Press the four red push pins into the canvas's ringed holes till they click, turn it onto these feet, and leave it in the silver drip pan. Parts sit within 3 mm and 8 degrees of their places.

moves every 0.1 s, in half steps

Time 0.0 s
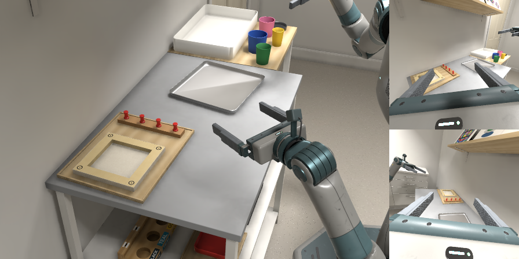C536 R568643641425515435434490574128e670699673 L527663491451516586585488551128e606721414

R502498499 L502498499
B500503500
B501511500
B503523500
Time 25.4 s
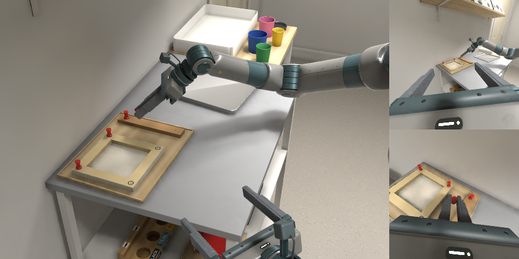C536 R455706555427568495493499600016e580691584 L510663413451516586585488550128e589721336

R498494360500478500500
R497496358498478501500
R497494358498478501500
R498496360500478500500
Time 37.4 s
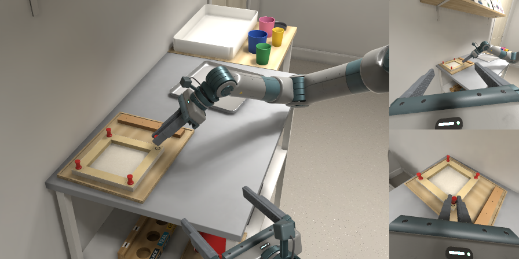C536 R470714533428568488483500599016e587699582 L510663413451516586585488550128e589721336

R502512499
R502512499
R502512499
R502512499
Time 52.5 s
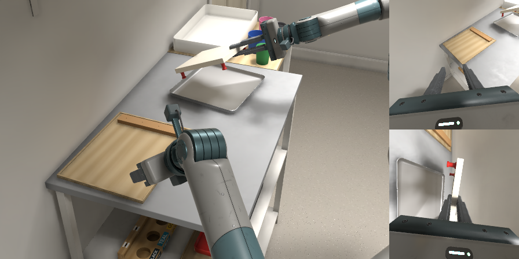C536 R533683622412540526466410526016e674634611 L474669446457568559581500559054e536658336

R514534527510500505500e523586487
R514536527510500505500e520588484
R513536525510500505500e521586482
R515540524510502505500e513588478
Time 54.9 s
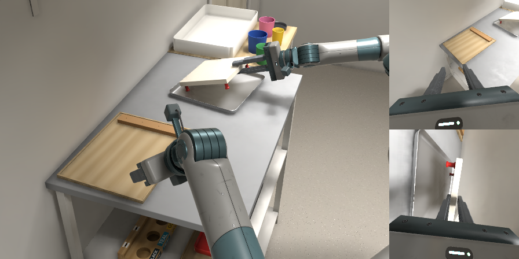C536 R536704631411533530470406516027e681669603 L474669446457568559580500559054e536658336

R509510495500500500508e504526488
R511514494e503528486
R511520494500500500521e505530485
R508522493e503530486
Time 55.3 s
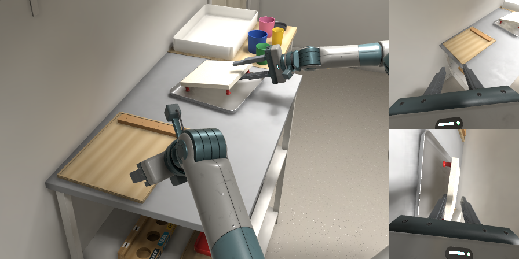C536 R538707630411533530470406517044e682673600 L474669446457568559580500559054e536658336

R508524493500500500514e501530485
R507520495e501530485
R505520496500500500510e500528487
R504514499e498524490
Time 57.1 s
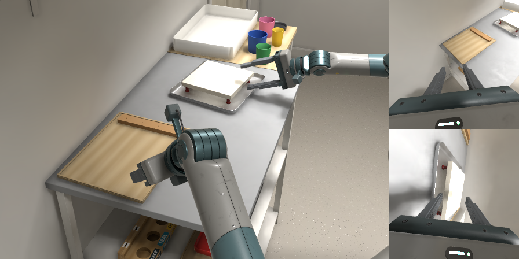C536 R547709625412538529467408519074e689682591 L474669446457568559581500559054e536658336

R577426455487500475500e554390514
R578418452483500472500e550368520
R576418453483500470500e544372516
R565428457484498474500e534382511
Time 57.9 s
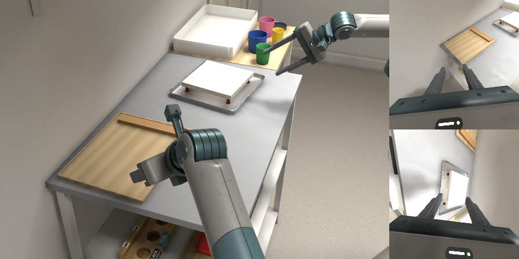C536 R566690614424561523446421531074e702651594 L474669446457568559580500559054e536658336

hold
hold
hold
hold
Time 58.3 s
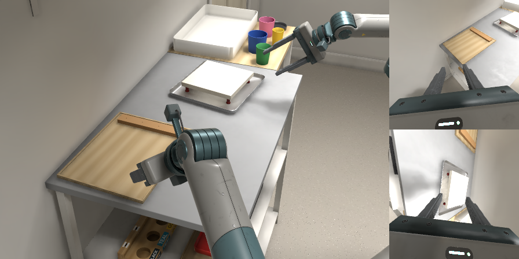C536 R566691614424561523446421531074e702651594 L474669446457568559580500559054e536658336

hold
hold
hold
hold
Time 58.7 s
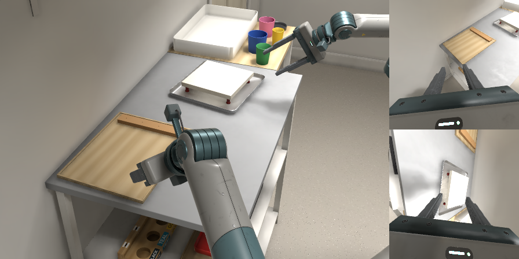C536 R566691614424561523446421531074e702651594 L474669446457568559580500559054e536658336

done
